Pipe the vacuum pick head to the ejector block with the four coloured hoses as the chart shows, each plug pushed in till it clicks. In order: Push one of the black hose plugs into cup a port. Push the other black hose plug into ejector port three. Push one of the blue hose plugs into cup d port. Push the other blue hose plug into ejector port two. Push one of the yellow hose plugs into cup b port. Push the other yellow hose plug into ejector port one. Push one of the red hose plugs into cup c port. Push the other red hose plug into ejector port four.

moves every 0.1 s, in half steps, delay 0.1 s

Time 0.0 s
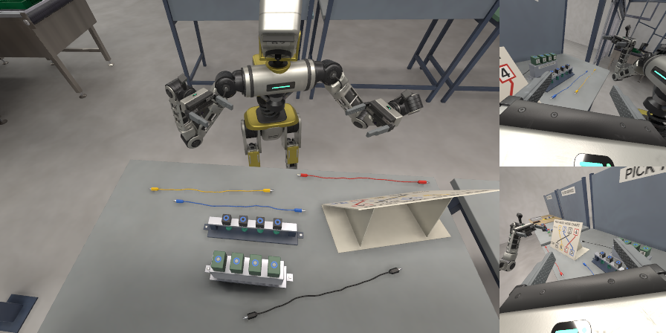C553 R469623398578507438438491422110e422691441 L586638400406507467467501594110e629689464

hold
R500494500 L500494500
R500480500e499480498 L500480500e502480499
R500464500e500464500 L500464500e500464500
R500454500e500454500 L500454500e500456500
R500458500e500458500 L500458500e500458500
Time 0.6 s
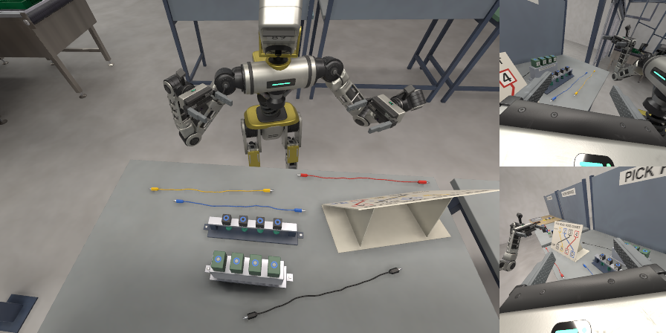C553 R470616398578507438438491422110e421684441 L586631400406507467467501594110e629683463

R500468500e505468504 L500468500e498464504
R500484500e506484505 L500484500e498480504
hold
hold
hold
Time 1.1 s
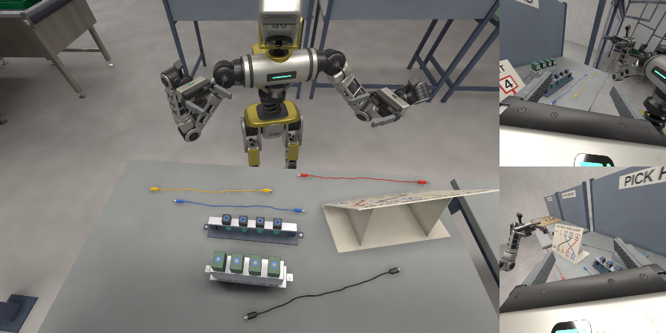C553 R469612398578507438438491422110e422679441 L586627400406507467467501594110e629678464

hold
hold
B501500505
B504500515
B507500527
L502500499 B511500538
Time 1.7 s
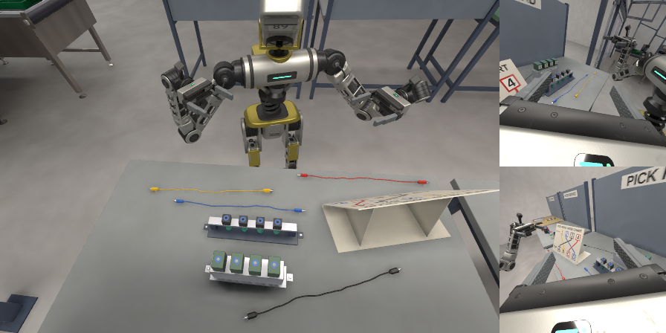C553 R473612395581507441442491419110e424679436 L589626401407507463463501593110e630678467

R502500499 L503500500 B513501549
B516501558
B517501565
R502500499 B519501571
L500500500 B520501576
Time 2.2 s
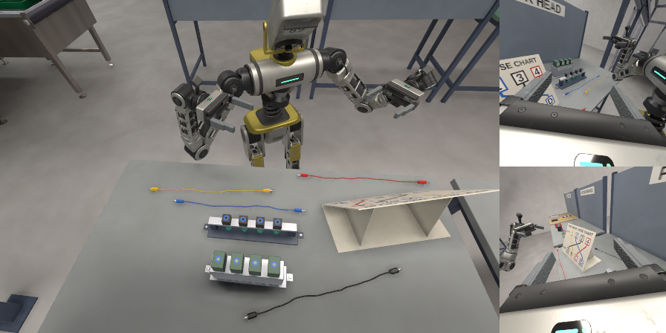C553 R496612378592507460461491408110e439679407 L608626410418507444443501582110e633678483

B521502579
B521502579
B521502578
B520501575
B519501571
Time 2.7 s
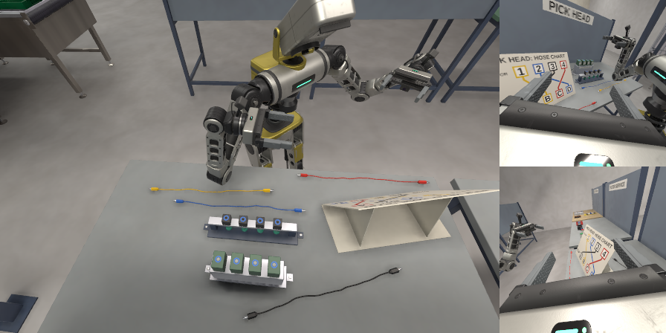C553 R531612364599507488489491401110e468679376 L629626427438507422422501563110e632678504

B517501565
B515501557
B513501547
B510500537
L499500498 B507500527
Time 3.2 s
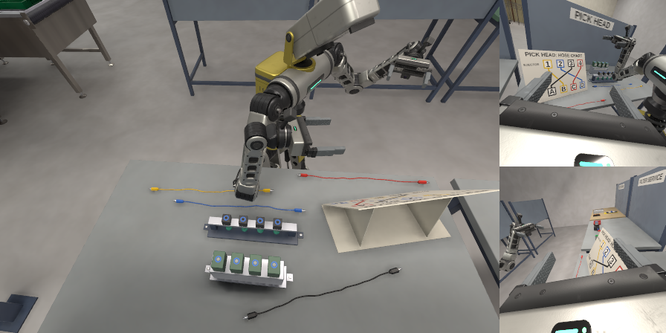C553 R557612361599507508509491401110e492679360 L640627443454507411411501546110e627678518

B504500515
R496500501 L499500498
L499500498
hold
hold
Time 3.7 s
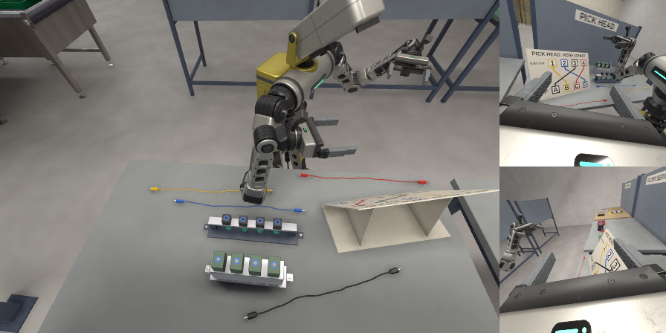C553 R559612361599507511511491401110e495679358 L641626444456507410410501544110e627678520

hold
R502484499502500499460
R502464496504500499460
R504442488513498501460
R508424477523498501464
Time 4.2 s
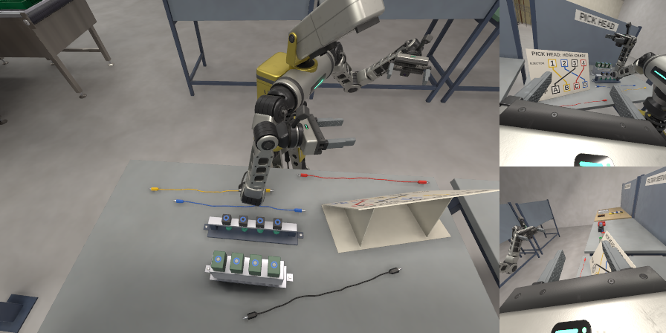C553 R560605360599507512512496401070e493672352 L641627444457507410410501544110e627678520

R519406460540498501500
R528400446557496504500
R540408435568494506500
R546422433572494508500
R543446443560498509500e452398494
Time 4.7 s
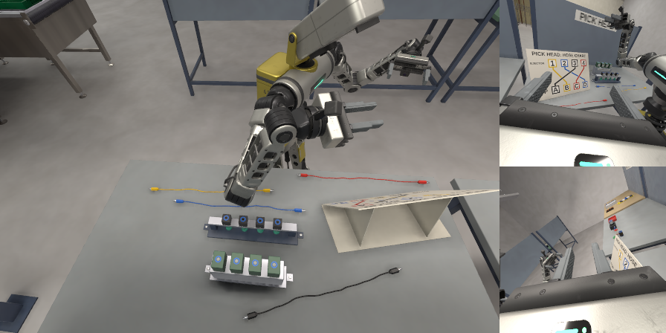C553 R569581346598505519515546412034e483643341 L641627444457507410410501544110e627678520

R534468454546500509500e462418502
R530480462540500509500e497450495
R530480462539500507500e532480483
R544484455547500511500e571498470
R564492441565500520500e600494464
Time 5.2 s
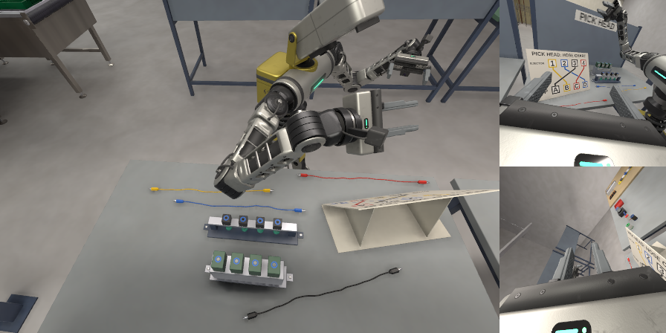C553 R578575334598505522509578439034e486631337 L641627444457507410410501544110e627678520

R580504437578502528500e601482470
R584520439582504533500
R582538443580508537500
R579554445578512541500
R572572450573514542500
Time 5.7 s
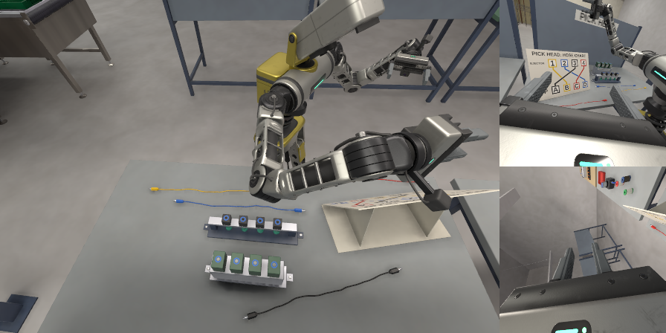C553 R599582318595519526479597507034e509626332 L641626444457507410410501544110e627678520

R564586455569518542500
R553598461564522543500
R542606463559524542500
R532616465553524541500
R521622468549526542500
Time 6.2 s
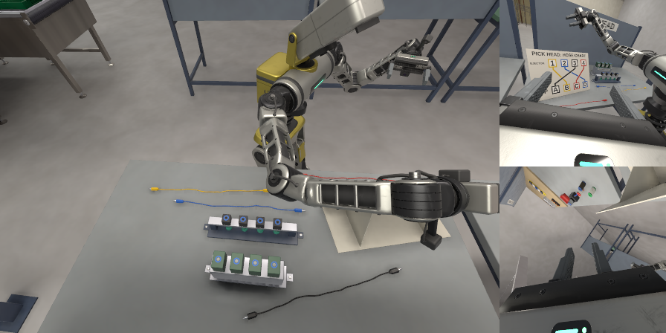C553 R613608308588540525454562563034e519626333 L641627444457507410410501544110e627678520

R512624472542526539500
R502626472535526536500
R495628472531526534500
R490628475527526532500
R487628478522524528500
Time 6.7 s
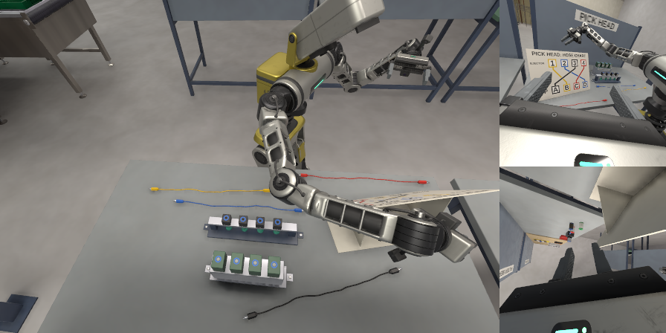C553 R613642301577560522458521588034e520633333 L641627444457507410410501544110e627678520

R485628479519522523500
R485630481515518519500
R487630485511516516500
R489622488508512514500
R491608491504508509500
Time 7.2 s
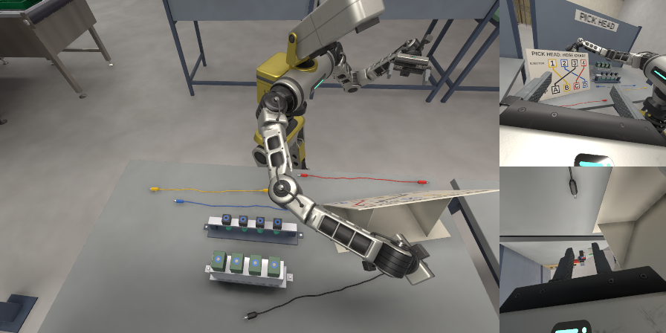C553 R610677296569570519471503596034e519643335 L641627444457507410410501544110e627678520

R494590495503506505500
R496572498502504503500
R499554498
R500538500
R500524500
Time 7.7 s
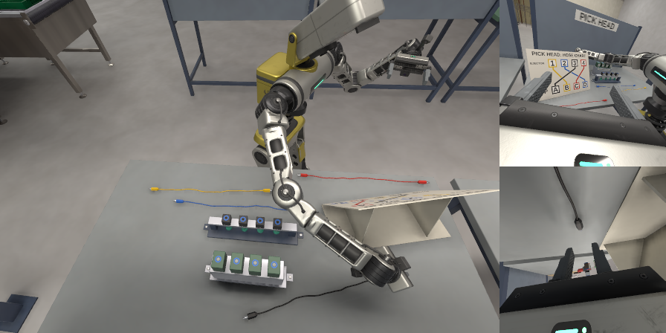C553 R609695295567572518474500597034e522649337 L641627444457507410410501544110e627678520

R500512500
R500506500
hold
R500502500
hold
hold
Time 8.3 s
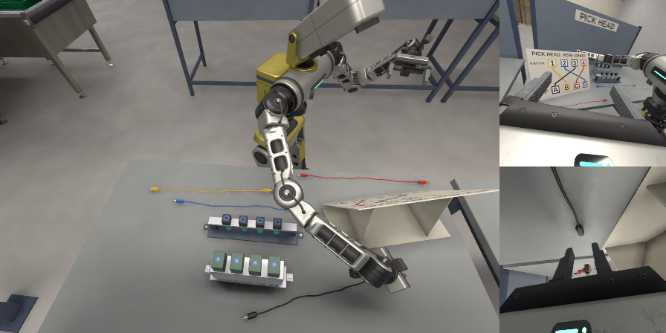C553 R609697295567572518474500597034e522650337 L641627444457507410410501544110e627678520

hold
R503512500
R507524503
R510536503
R511542505500502500500
R510538503
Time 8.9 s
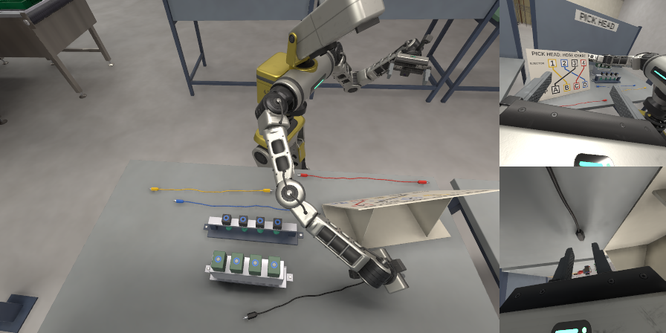C553 R610703296567572518474500597034e526652339 L641627444457507410410501544110e627678520

R507526503
R504516502
R503510500
hold
hold
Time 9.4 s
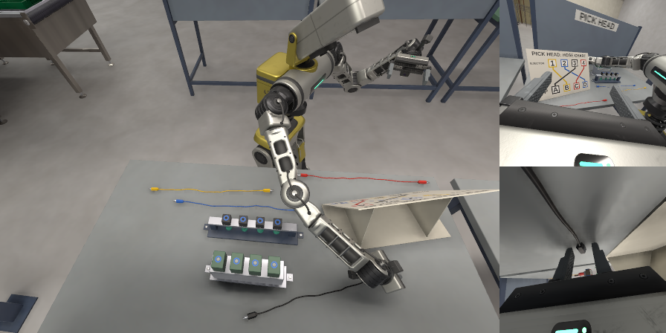C553 R612708296567572518475500597034e528654340 L641627444457507410410501544110e627678520

R500500500
R500500500500500500466
hold
hold
hold
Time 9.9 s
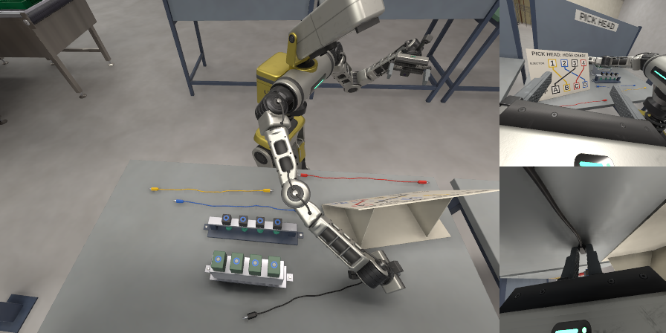C553 R612708296567572518475500597015e528654340 L641627444457507410410501544110e627678520

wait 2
R500484500
R500464500
R502438499
R506416498
R509392499496494498500
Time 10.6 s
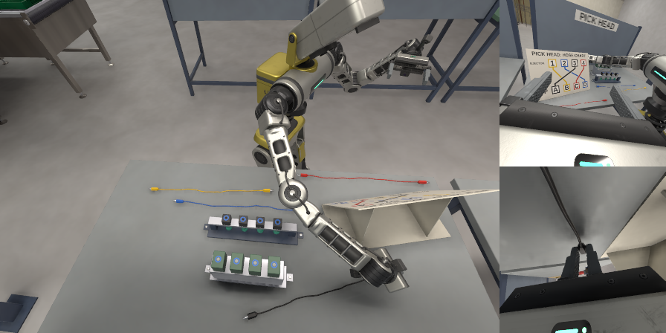C553 R612699296567572517475500597015e525649337 L641627444456507410410501544110e627678520

R512378499490490497500
R512372499482482495500
R509372499475472493500
R506372501469464490500
R501374504463460489500
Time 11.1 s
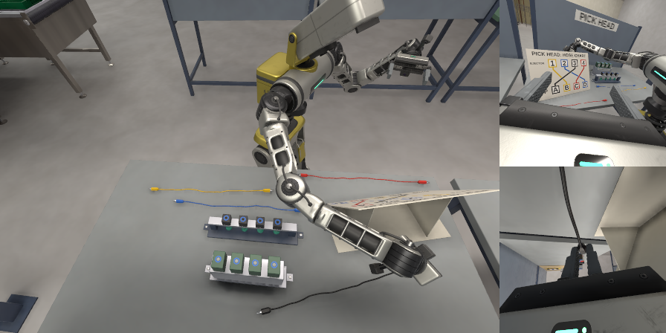C553 R614666296568572518460516590015e525636334 L641627444456507410410501544110e627678520

R495376506458456488500
R486380508452450487500
R475388513445444485500
R460398516441440482500
R443414520437436483500
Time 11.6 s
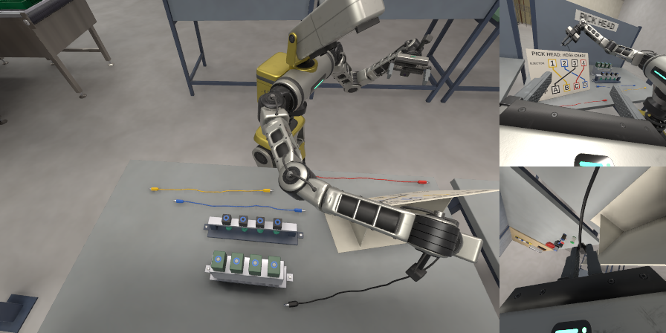C553 R611634298568571517431555547015e523623333 L641627444456507410410501544110e627678520

R431432524435434484500
R419454530435434484500
R408472533437434483500
R399492534438436485500
R396508536441438485500
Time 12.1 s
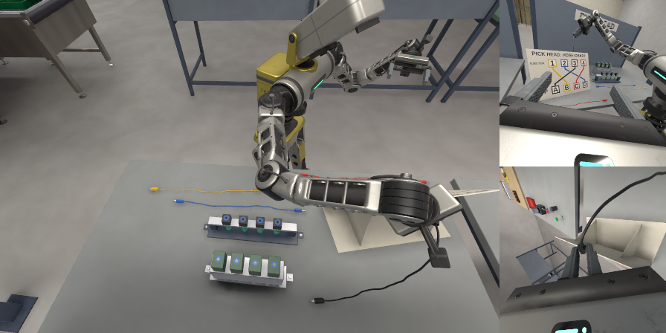C553 R589620305569570516437570465015e502624333 L641627444456507410410501544110e627678520

R392524537444442486500
R392536537449446487500
R392546537453450489500
R393554536456454489500
R395562535459456490500
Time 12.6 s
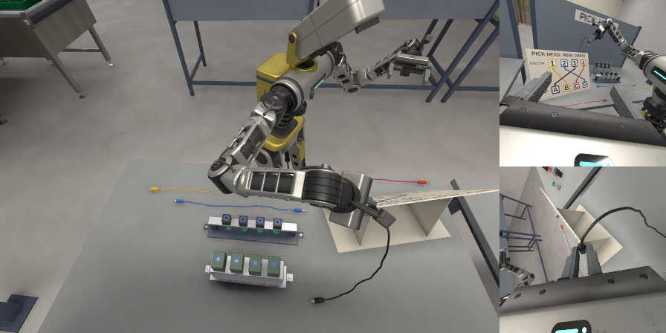C553 R561628315570570515476543413015e467622347 L641627444456507410410501544110e627678520

R396566533461460490500e400450602
R398572532463464492500e421470597
R401576530465466492500e437490588
R406582529468468493500e452502578
R412586528471470493500
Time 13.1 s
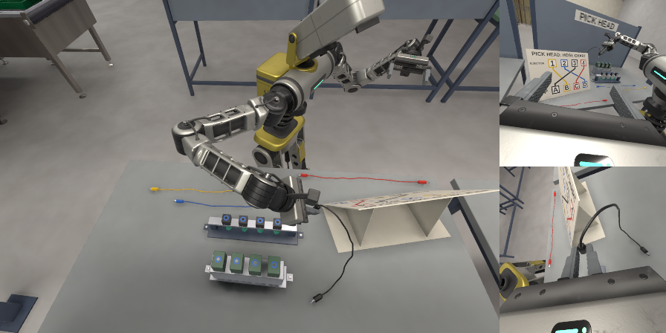C553 R534647324571569515511511401015e447615372 L641626444456507410410501544110e627678520

R422584525478478496500
R438578519487486499500
R456568514
R470556509
R482540505
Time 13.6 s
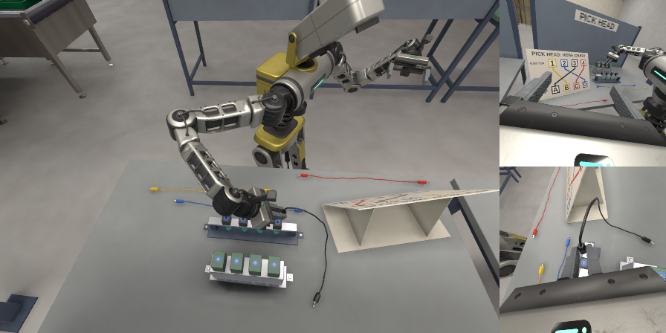C553 R517668330570569516524497403015e442618383 L641627444456507410410501544110e627678520

R490528502
R496518501
R498510501
R500504500
R500502500
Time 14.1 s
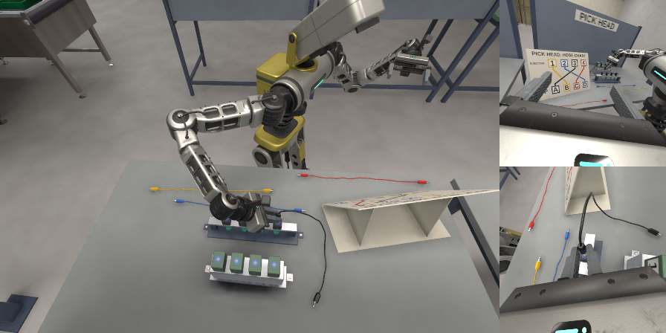C553 R515674330570569516524497403015e442618383 L641627444457507410410501544110e627678520

hold
hold
hold
R502510499
R502520499
R500522497
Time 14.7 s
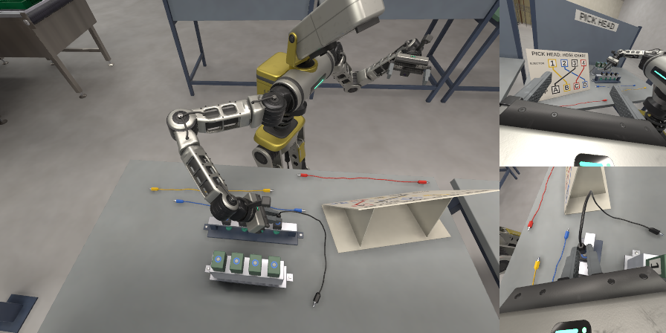C553 R515676330570569516524497403015e442619382 L641627444457507410410501544110e627678520

R499518498
R500518500
R500522500
R500528500
R500532500498500501500
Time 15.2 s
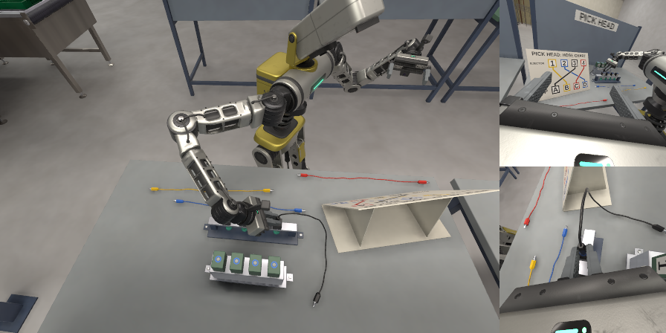C553 R515680330571569516524497403015e442620381 L641626445456507410410501544110e627678520

R500534500e501516494
R502534499e501512494
R502534499
hold
R499532498
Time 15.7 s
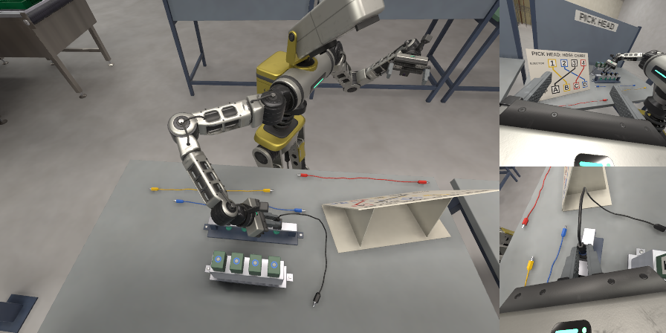C553 R515682330572567515524496403015e442622381 L641627445456507410410501544110e626678520

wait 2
R500520497
R500510500
R502502499
R502496499
hold
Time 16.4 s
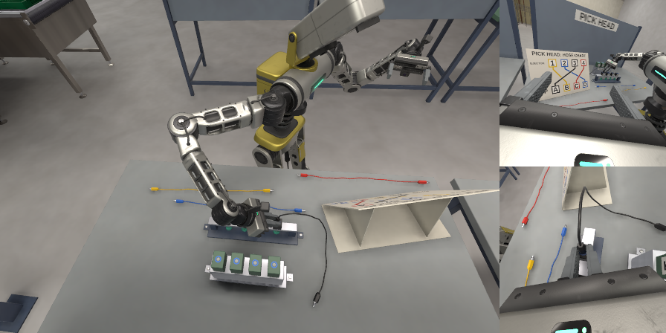C553 R515682330571569516525497403015e442621381 L641627444457507410410501544110e626678520

hold
R499496498
hold
R499496498499500498520
R499498498
hold
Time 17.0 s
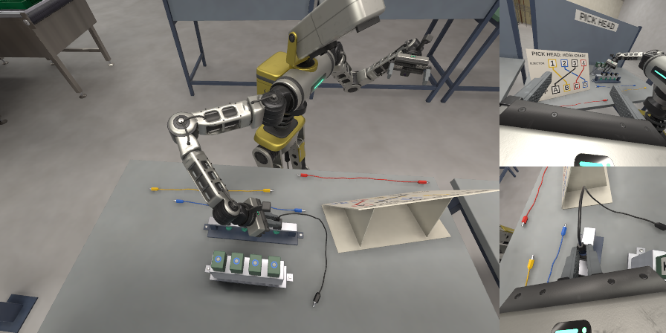C553 R515682330570569515525496403034e442620381 L641626444457507410410501544110e626678520

R496498501
R492488499
R481472497
R469458495
R463448492
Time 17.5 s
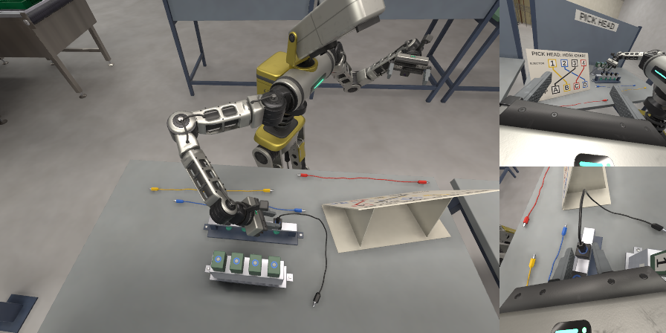C553 R512677329570569515524496403035e441619384 L641626444457507410410501544110e626678520

R464448494
R472460495
R483474497
R492488496
hold
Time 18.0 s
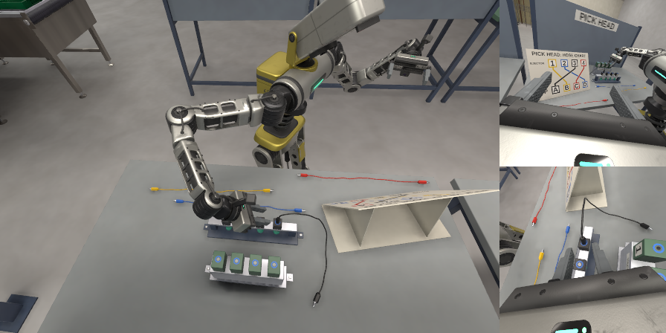C553 R505667328570569515525496403035e441617386 L641626444457507410410501544110e626678520

R500500500
hold
hold
hold
R500494497500500503500
R501488494499496506500
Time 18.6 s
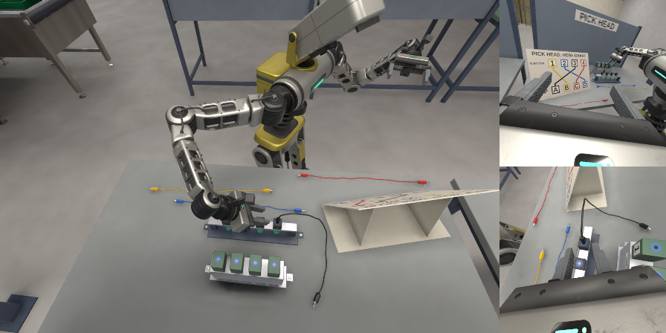C553 R505666328570570515525496403035e441617386 L641626444456507410410501544110e626678520

R502488486496490515500
R503492476492482527500
R504500461488474538500
R507510444484470548500
R513516432480468551500e548504412
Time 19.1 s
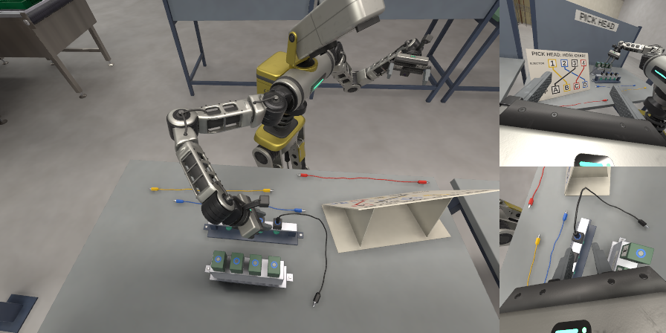C553 R505665319544588519543498410035e447613372 L641626444457507410410501544110e626678520

R519518426475468552500
R527518420471468549500
R538518418470470548500
R549520417468470545500
R562524418467472540500
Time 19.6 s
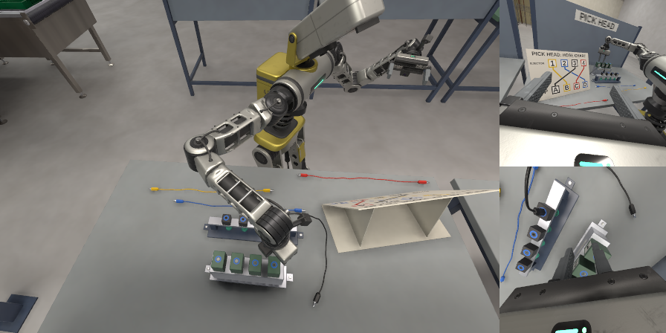C553 R514670298498600501567502426035e465621349 L641626444457507410410501544110e627678520

R572528425465476537500
R581532431464478532500
R586540442462478526500
R587550454464480522500e578536472
R577558468471486518500e568532482
